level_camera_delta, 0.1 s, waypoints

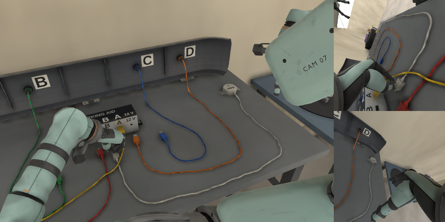R 284 366 601, 0 100 0, 35 0 94, 81, tips 13 -10 103, 18 89 104, 3 90 105. L -168 583 574, -10 95 29, -94 0 -34, 0, tips 13 -34 103, 14 -45 105, 5 -37 62. Camera 619, -1 60 80, 100 2 0

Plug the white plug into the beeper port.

R500500500500499501500 L500506499500500500501t500504501i500496501m500500499
